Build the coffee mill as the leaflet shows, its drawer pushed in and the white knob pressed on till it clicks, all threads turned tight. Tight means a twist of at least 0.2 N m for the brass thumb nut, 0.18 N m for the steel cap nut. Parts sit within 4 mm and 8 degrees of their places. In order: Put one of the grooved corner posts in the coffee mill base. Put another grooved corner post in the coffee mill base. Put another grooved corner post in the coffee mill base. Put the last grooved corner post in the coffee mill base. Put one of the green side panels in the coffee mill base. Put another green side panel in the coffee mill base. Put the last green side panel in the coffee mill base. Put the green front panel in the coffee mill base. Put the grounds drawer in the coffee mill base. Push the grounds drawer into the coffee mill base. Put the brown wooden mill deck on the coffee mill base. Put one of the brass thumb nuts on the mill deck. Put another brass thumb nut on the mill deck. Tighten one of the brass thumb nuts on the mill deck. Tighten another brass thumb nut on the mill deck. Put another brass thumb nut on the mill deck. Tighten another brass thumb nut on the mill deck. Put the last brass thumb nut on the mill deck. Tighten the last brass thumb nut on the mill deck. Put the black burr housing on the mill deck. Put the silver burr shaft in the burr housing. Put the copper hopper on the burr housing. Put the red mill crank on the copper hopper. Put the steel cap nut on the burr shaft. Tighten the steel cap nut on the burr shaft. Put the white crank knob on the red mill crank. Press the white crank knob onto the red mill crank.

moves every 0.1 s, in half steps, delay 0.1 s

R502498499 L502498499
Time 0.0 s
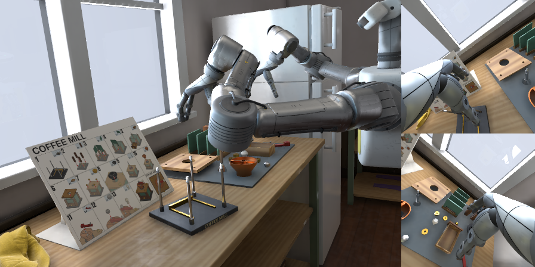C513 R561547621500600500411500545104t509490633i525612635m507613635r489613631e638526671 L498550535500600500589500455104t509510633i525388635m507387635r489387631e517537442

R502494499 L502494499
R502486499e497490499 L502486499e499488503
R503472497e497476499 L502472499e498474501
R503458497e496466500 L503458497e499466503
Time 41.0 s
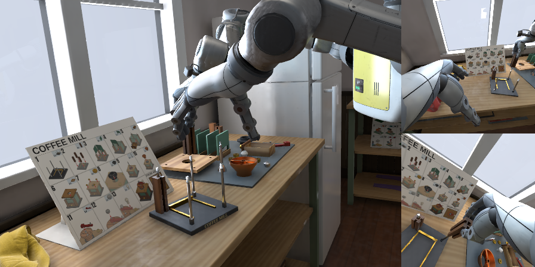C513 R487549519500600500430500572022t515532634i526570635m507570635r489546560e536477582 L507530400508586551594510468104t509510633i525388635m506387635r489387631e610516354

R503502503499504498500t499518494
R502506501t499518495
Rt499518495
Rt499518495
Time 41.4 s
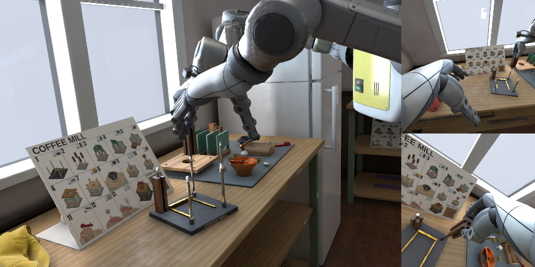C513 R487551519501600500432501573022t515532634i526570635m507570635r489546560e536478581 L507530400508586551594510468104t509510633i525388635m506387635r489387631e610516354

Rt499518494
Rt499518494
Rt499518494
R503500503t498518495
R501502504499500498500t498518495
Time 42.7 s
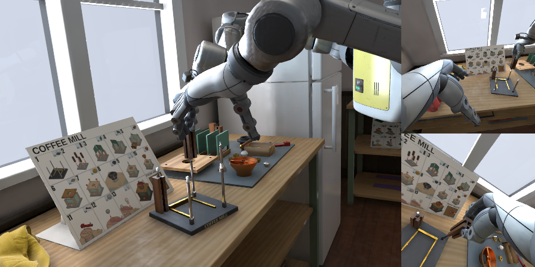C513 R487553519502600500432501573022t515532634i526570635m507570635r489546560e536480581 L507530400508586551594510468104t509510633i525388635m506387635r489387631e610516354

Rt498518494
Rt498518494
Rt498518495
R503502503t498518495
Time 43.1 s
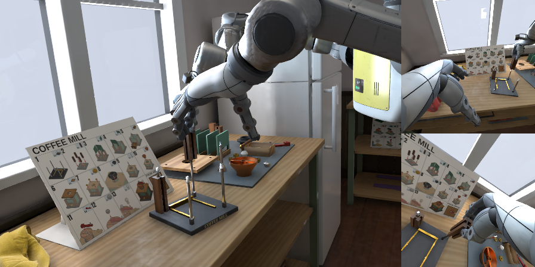C513 R487554519502600500432501573022t516532634i526570635m507570635r489546560e535480581 L507530400508586551594510468104t509510633i525388635m506387635r489387631e610516354

R503512503t498518495
R502524501t498518494
R501536502t498518494
R501548502t498518494
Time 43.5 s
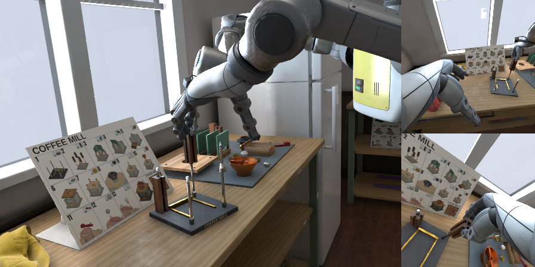C513 R487558519502600500432501573022t515532634i526570635m507570635r489546560e535482581 L507530400508586551594510468104t509510633i525388635m506387635r489387631e610516354

R503562503t498518494e492536488
R503570503t498518495
R504572501t498518495
R502566501t499521493i499490497m499490496
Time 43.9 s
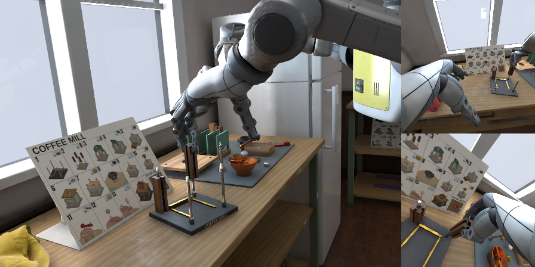C513 R487572519502600500432501573022t515532634i526570635m507570635r489546560e534489579 L507530400508586551594510468104t509510633i525388635m506387635r489387631e610516354

R502558501t498519494i499491498m499491497
R503546503t498518494i499492498m499492497
R503530503t498518495
R502518501t498518494
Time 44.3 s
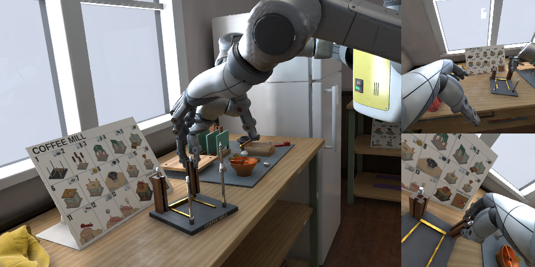C513 R487584519502600500432501573022t516532634i526570635m507570635r489546560e533498578 L507530400508586551594510468104t509510633i525388635m506387635r489387631e610516354

R502512501t498518494e498506492
R502508501t498518494
Rt498518494
Rt498519494i498491497m500491496
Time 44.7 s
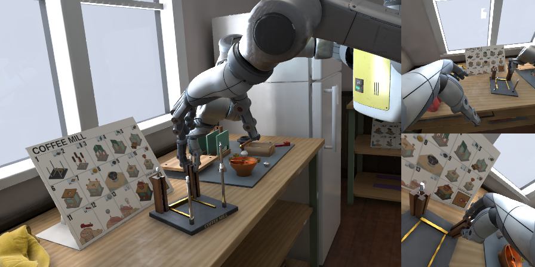C513 R487586519502600500432501573022t516532634i526570635m507570635r489546560e533500577 L507530400508586551594510468104t509510633i525388635m506387635r489387631e610516354

Rt498522493i498489497m500489496
Rt499525491i498488496m500488495
Rt499513496i500494498m500494498
Rt500499500i501500500m499500500
Ri500501500m499501500
R503500503
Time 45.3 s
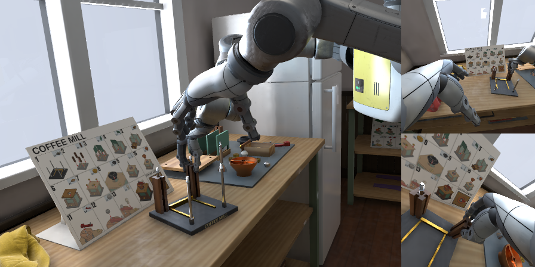C513 R487586519502600500432501573024t515530634i526570635m507571635r489546560e533500577 L507530400508586551594510468104t509510633i525388635m506387635r489387631e610516354

Rt500500499i500501500m500501500
Rt500499500i500501500m500501500
Rt499496500i500505500m500505500r500500501
Rt499493500i500506500m500506500r500498505
Rt499495500r500497507
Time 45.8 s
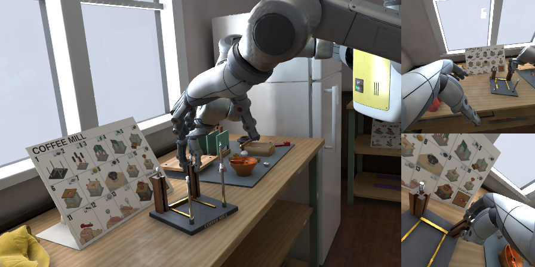C513 R487586519502600500432501573031t515527634i526574635m507575635r489546561e533500577 L507530400508586551594510468104t509510633i525388635m506387635r489387631e610516354

Rr500497507
Ri500501500r500499506
hold
hold
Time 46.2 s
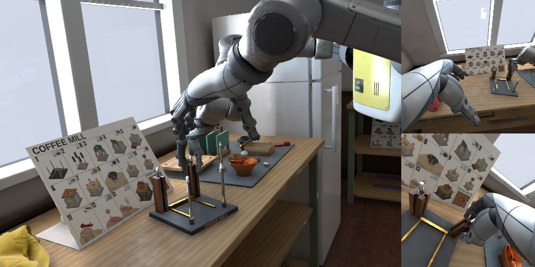C513 R487586519502600500432501573038t514523634i526578635m507578635r489543569e533500577 L507530400508586551594510468104t509510633i525388635m506387635r489387631e610516354

Rr500500501
R501484502
R502460501
R504436514
R507422533
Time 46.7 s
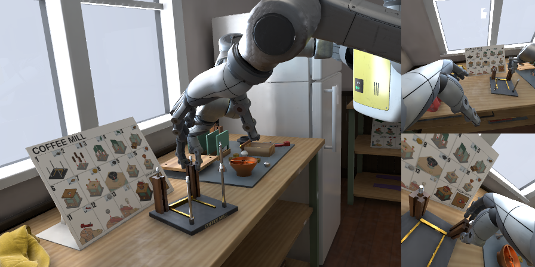C513 R487583519502600500432501573039t514523634i526578635m507578635r489543571e533498578 L507530400508586551594510468104t509510633i525388635m506387635r489387631e610516354

R510436561500498500500e516450558
R514470589500494500500e523466577
R515496608500494500500
R516504614500494500500
